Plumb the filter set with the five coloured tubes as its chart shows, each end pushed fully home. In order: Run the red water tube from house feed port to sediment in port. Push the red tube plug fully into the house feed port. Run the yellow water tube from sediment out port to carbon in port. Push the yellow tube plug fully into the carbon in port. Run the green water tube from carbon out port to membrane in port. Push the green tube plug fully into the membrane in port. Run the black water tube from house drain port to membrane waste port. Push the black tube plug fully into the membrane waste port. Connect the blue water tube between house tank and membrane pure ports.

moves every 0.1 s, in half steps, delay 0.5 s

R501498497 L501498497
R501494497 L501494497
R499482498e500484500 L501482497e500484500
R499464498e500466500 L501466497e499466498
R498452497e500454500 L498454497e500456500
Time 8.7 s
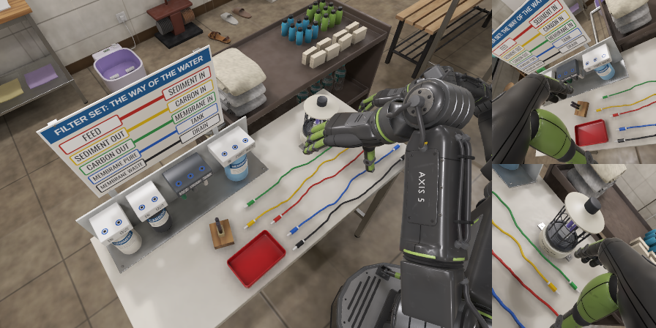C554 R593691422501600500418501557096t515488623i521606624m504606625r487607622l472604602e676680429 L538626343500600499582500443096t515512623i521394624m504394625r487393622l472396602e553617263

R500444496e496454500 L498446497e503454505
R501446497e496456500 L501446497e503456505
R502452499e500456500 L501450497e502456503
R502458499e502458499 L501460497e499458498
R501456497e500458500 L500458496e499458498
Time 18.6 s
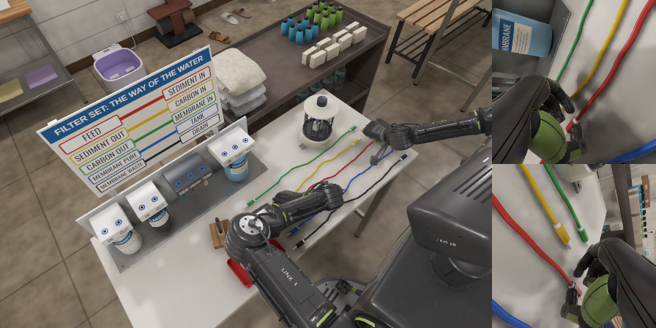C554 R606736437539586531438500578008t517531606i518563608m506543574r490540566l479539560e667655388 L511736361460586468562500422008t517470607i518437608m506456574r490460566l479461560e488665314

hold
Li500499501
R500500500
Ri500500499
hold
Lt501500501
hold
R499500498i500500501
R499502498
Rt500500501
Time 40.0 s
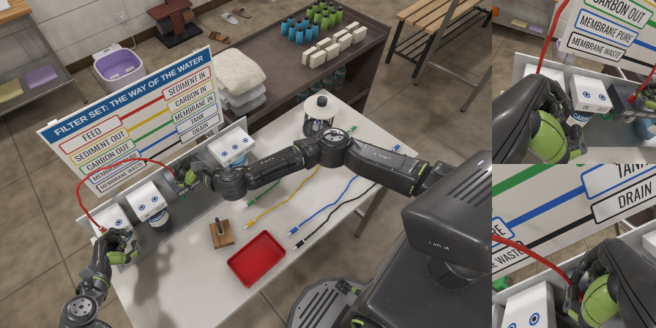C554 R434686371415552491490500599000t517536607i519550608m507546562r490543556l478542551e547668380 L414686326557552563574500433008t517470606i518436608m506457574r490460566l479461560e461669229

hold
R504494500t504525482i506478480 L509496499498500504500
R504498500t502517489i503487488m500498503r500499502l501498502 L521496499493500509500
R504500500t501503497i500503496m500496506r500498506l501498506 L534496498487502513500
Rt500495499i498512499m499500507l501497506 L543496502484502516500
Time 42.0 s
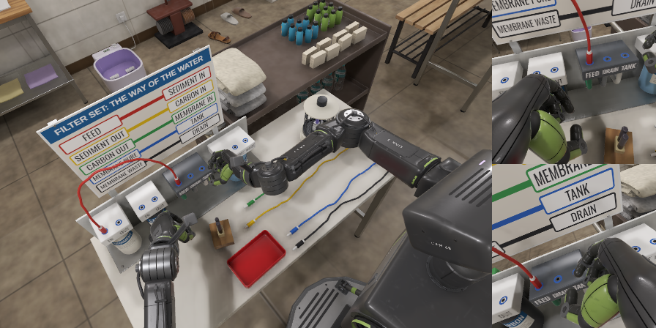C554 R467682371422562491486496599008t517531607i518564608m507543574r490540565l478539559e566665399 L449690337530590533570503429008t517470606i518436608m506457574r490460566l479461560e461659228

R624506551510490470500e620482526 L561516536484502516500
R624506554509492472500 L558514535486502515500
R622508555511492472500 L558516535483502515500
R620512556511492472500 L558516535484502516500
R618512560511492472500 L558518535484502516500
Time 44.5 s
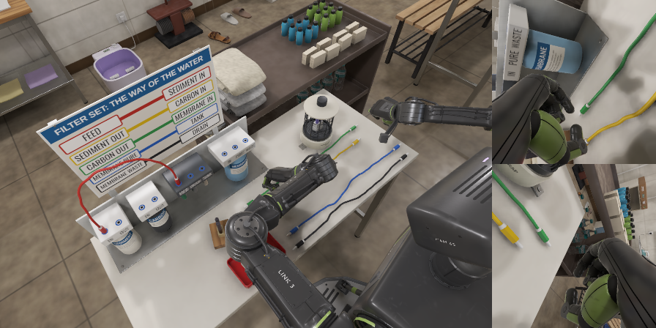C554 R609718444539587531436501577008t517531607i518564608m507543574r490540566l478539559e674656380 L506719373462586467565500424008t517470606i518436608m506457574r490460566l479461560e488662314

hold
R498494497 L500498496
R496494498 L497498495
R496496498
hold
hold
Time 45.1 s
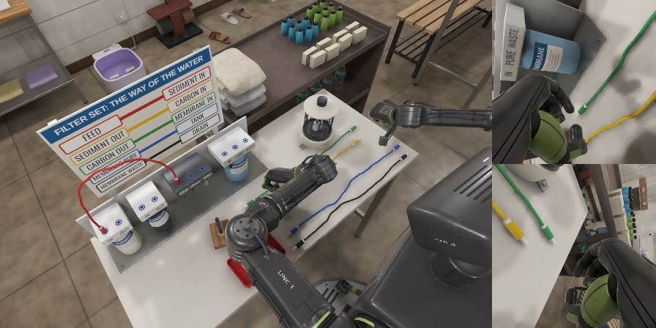C554 R609719444539587531436501577008t517531607i518564608m507543574r490540566l478539559e674655380 L506719373462587467565500424008t517470606i518436608m506457574r490460566l479461560e488663314

L501498497 B500502500
B501511499
B503526498
B505540497
B506548496
B505548496
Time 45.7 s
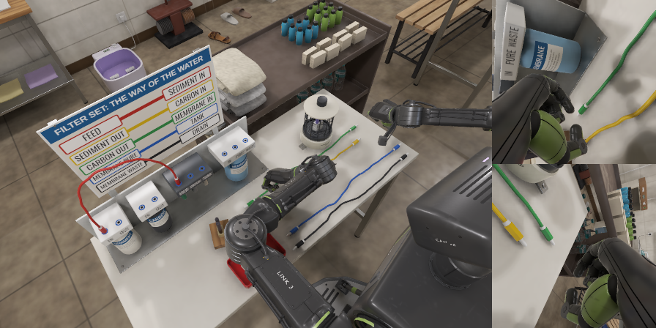C554 R609719444539587531436501577008t517531607i518564608m507543574r490540566l478539559e673655380 L506719372462587467565500424008t517470606i518436608m506457574r490460566l479461560e487663314

B504539497
B502523499
hold
hold
hold
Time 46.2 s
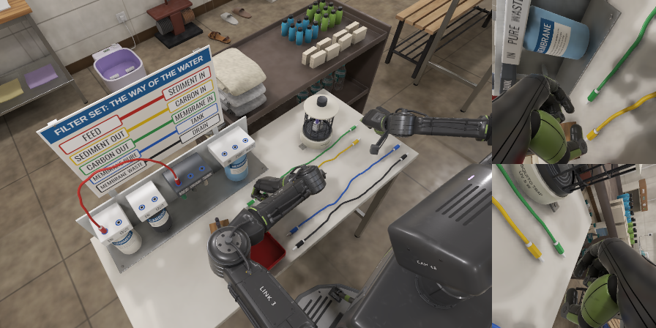C554 R596718432539587531437500578008t517531607i518564608m507543574r490540566l478539559e659655366 L492719361462587468564500423008t517470606i518436608m506457574r490460566l479461560e472663301

hold
hold
hold
hold
hold
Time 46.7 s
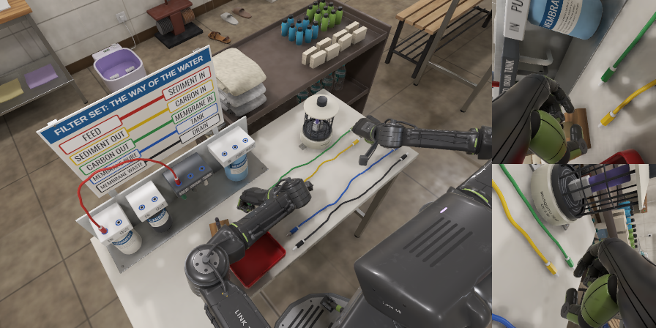C554 R592719427539587531437501578008t517531607i518564608m507543574r490540566l478539559e655655362 L488719357461586468563500423008t517470606i518436608m506457574r490460566l479461560e469663298

hold
hold
R484508519 L501514497e507522503
R471522541 L503530498500502500500e507542500
R472536543 L503536501e509550499
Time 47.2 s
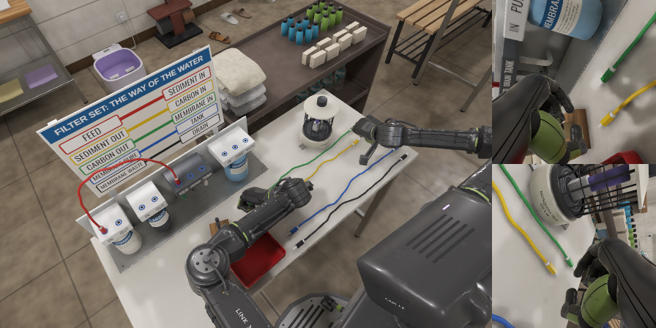C554 R591718426539587531437501578008t517531607i518564608m507543574r490540566l478539559e655655362 L487719356462587468564500423008t517470606i518436608m506457574r490460566l479461560e468663298

R483538526 L501530502e508544498
R492524510 L502516499e506528499
L501502495501500502500
L500498496
hold
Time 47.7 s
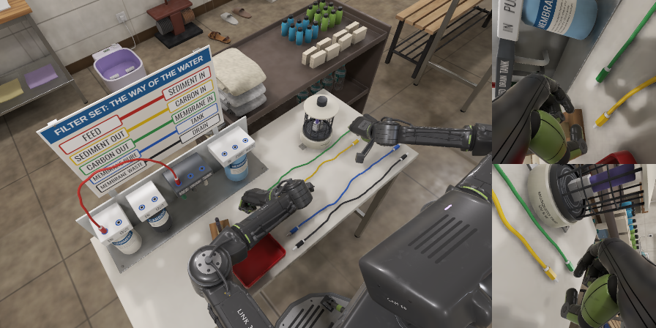C554 R588722432539587531437501578008t517531607i518564608m507543574r490540566l478539559e650657369 L488723356461586468563500422008t517470606i518436608m506457574r490460566l479461560e469670297

R499502498 L500502500
R495516496502502499500 L505516501500502500500e510522501
R492530491 L508530502e516540500
R492536491 L507536503e516538500
R495534491 L504534502e515534498
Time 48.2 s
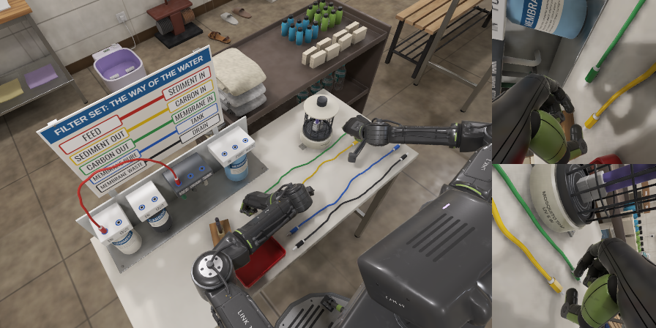C554 R586727435539587531437501578008t517531607i518564608m507543574r490540566l478539559e648657371 L488727356461586468563500422008t517470606i518436608m506457574r490460566l479461560e470673297

R497526495 L503528498e512532497
R498518497 L502518496e510526497
R501510497 L501510497
hold
hold
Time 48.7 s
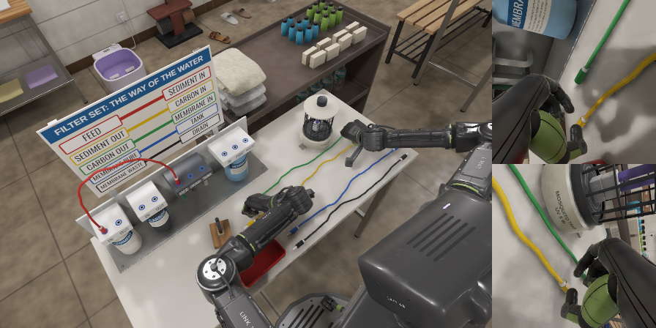C554 R585734434540586531438501578008t517531607i518564608m507543574r490540566l478539559e645658373 L489733358460586468562500422008t517470606i518436608m506457574r490460566l479461560e472681296

Rt500504500i500496500 L498502497t500495501i500504501
R502502499
Lt501496500i501504500
Rt501502500i501496501 Li501505501
Ri500496501
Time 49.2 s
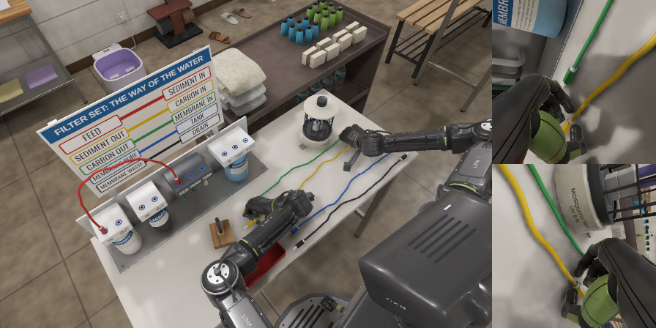C554 R584737434540586532438500578008t517531606i518564607m507543574r490540566l478539559e644659374 L490736358460586469562500422008t517470606i518436607m506457574r490460566l479461560e473684296

Rt500497500i500496501 Lt500503500i500504501
Ri500496501 Lt500504500i500505500
Ri500496501
Ri500496501 Li500504500
Ri500496501 Li500504500
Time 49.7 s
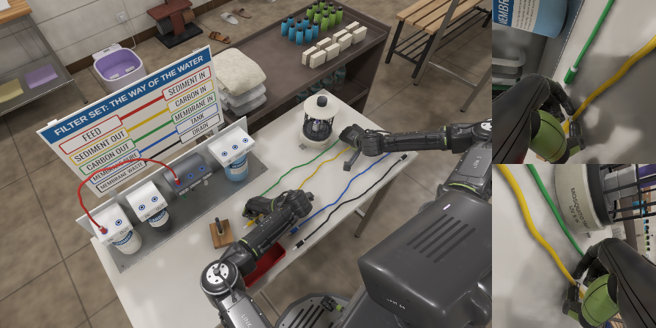C554 R584737434539586532438500578000t517535606i519558607m507543574r490540566l478539559e644659374 L489736358460586469562501422000t518465606i519442608m506457574r490460566l479461560e473684296

Ri500496500
Ri501496500 Li501504500
Ri501496500
Li501504500
Rt501504499i500497499r500500499 Lt500495498i500503498r500500499
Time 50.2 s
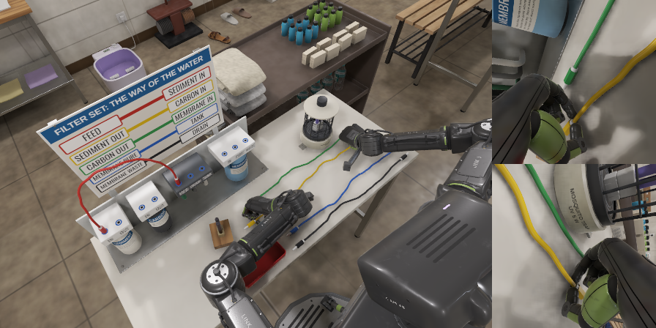C554 R584737434539586532438500578001t517532606i519553607m507543574r490540566l478539559e644659374 L489736358460586469562500422001t518468606i519447607m506457574r490460566l479461560e473684296

Rt502514494i502489493m500500498r500500497l501500498 Lt501485493i502511492m500500497r500500497l500500498
Rt503522487i504482485m500500497 Lt502477487i504518485l501500497
Rt503524485i505480483m500500497r500500497l501501497 Lt503476485i505520483m500500497r500500497
R502504496i505479483m500500497r500500497 Li505521483m500500497r500500497l501499497
Ri505479482m500500497l501500498 Lm500500497r500500497
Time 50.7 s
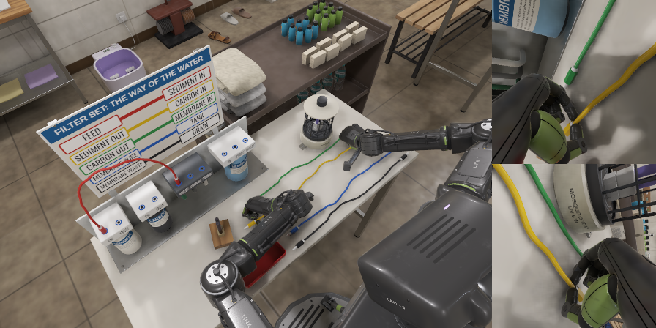C554 R584737434539586532438500578000t517532606i520550607m507543574r490540566l478539559e644659374 L489736358460586469562501422000t518468606i520450607m506457574r490460566l479461560e473684296

Rt503524484m500500497r500500497l500500498 Lt503477485m500500497r500500497l500500498
Rt504524484m500500497l500500498 Lt503476484m500500497r500499497l500500498
Ri506478482m500500497r500501497l500500498 Li505522482m500500497l500500498
Rm500500497r500501497l500501498 Lm500500497r500499497l500499498
R504488491m500500497l500501498 L502488499m500500497l500499498
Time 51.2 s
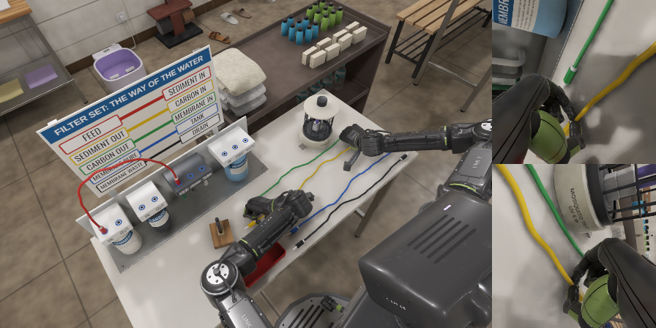C554 R584737434539586532438500578000t517535606i519551607m507544569r490540562l479540556e644659374 L489736358460586469562500422000t518465606i520450607m506456569r490460561l479460555e473684296

R504470479i506478481m500501498r500501498 L505468501t503475483i505522481m500499498r500499498
R492444463495502508500m500501498l500501499 L504440502503500501500t503475483m500499498l500499499
R476428444488502519500t503520487i505481485r500501498l500501499 L501418497506496499500t502479487i504518485m500499498r500499499l500499499
R454422432481502527500t502516491i503485489m500501498l500501498 L486398488517488497500t501483490i503515488m500499498r500499498l500499498e472434500
R435426423479504531500r499501499 L472384480529480494500t501486492i503513490l500499499e451398488
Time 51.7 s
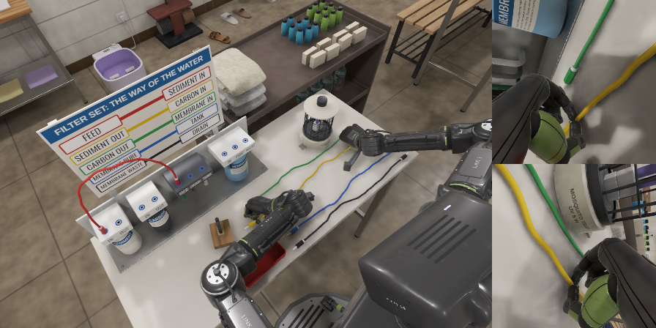C554 R585736433540586531438500578000t517535607i519551608m507544564r490541557l478541552e645659374 L490736358461586469562500422000t518465607i520450608m506456565r490459557l478460552e473684296

R418434418479504531500t503519489i504482486 L454380470535476493500t502483490i504515488r499498499e441380472
R410440416481502530500t503521487i504480484m500500501l500500501e494502506 L439384460538474493500t502480488i504517486m500500501e437376449
R404446418481502527500t503523485i505479482e470506532 L422392451540472492500t503478486i505519484r500499501e435376427
R402454419482504525500t504525483i506477480 L411400446539472491500t503476484i505521482e439400411
R399456421482504525500i506478481 L403412447539472491500t503474482i506522480e439446399
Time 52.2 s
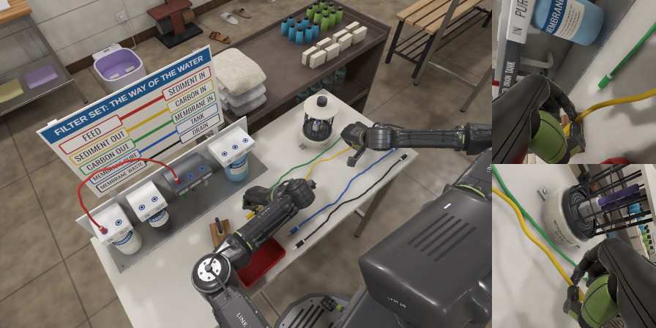C554 R575720418524595520440498580000t517535607i519551608m507545562r490542555l478542550e651656368 L487713357464591477568508427000t518465607i520450608m506455562r490458555l478458550e466669295

R399460421482502525500t504524484 L395424446540474492500t503475483e443480394
R398462424484502524500t504525483i506477480 L391436447540472492500t502479487i504518485e450494390
R395464426486502523500 L388444446540472492500t502482490i504516488m500500499r500500499
R395468426486502523500e397498550 L390456449540472492500t501486492i503512491
R391468428484502524500e391494544 L393466454541472494500
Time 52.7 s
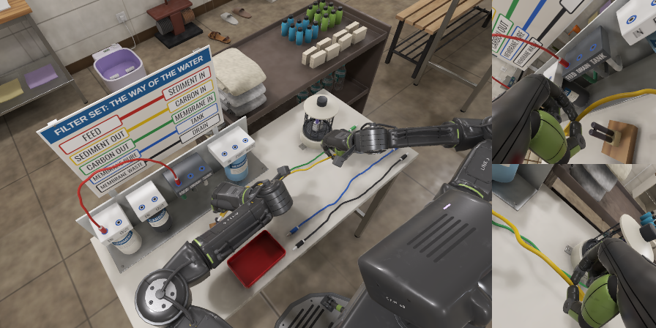C554 R549706396499600503443497582000t517535607i519550608m507545562r489543555l478542551e641657377 L467686346474596504585525453000t518465607i519451608m506455562r490456556l478458550e449643274

R391472430484502524500e386496536 L399478460541472494500m500500501
R391474430484502524500e383500526 L402484465541472491500i503513490
R390474433485502525500 L410490470541472491500i503513491
R389474436485504525500 L417498475541472494500r500500501
R386476438483504526500 L426504482541472494500
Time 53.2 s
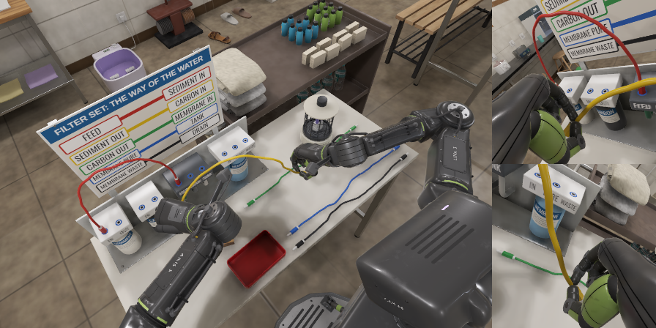C554 R520697376478597489445497584000t517535607i519550608m507545562r489543556l478542551e615657391 L437673334476591533594530486000t518465607i519450608m506455562r490456555l478458550e439645246

R383480442483502529500e391516486 L433510486541472494500i503513490l501500501
R382482447481502530500 L444512489543472493500
R382484454482504532500 L454514493543472493500
R384488467479504536500 L461520498536476494500
R391492482476504538500e441550472 L465522500530480496500
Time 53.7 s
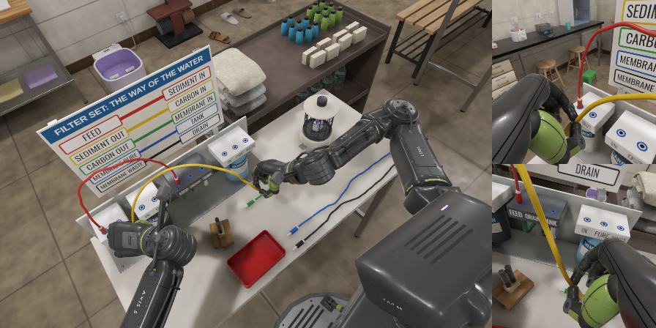C554 R488691358457587476448498586000t517535607i519550608m507545562r489543556l478542551e583659394 L413671328470576558595521521000t518465607i519450608m506455562r490457556l478458550e437654231

R410498505478504534500e463546478 L476524503519488496500
R432500522484504528500e482540485 L486528504508494498500
R465500523491504517500 L495518503e500502500
R491500512497502507500
Ri506478480
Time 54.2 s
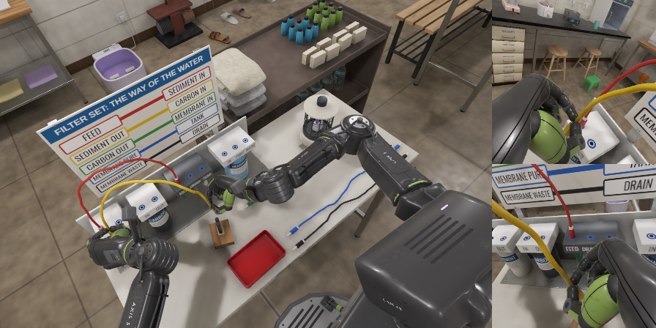C554 R455687346433565463451500587000t517535607i519550608m507545562r489543556l478542551e561669388 L399675327459554573588503547000t518465607i519450608m506455562r490456556l478458551e437662229

Rt503521487i505481484m500500499r500501499l501500500
Rt503517490i504485488l500500499
Rt502513493i503487491
hold
R507500503l501500501 L507498503
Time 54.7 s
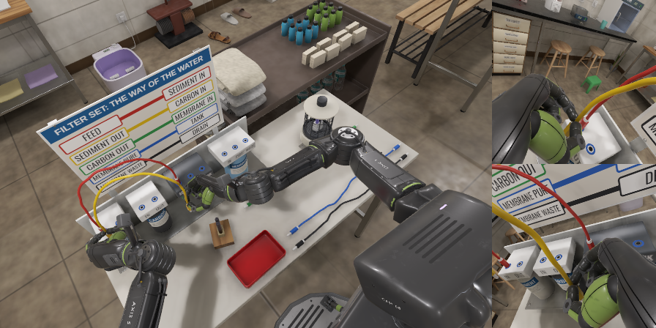C554 R445687349425552459453501588000t517535607i519550608m507545562r489543556l478542551e558674385 L397680328458552574587500550000t518465607i519450608m506455563r490456556l478458551e438663230

Rm500500501r500500501
hold
hold
L502496499
hold
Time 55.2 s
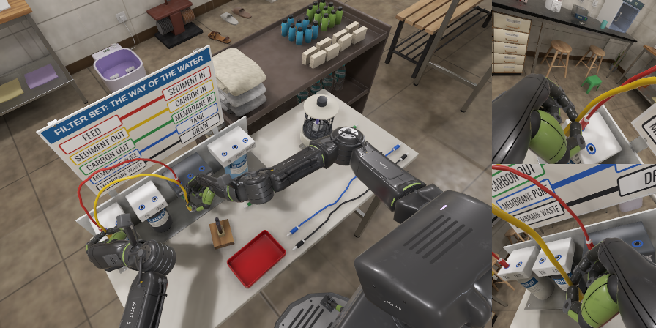C554 R445687350425552460453501588000t517535607i519550609m507545562r490544555l477542550e558674386 L397680328458552574587500550000t518465607i519450608m506455563r490456556l478458551e437663230

L502496503
L500492523
L496488544
L495488557
L496492556
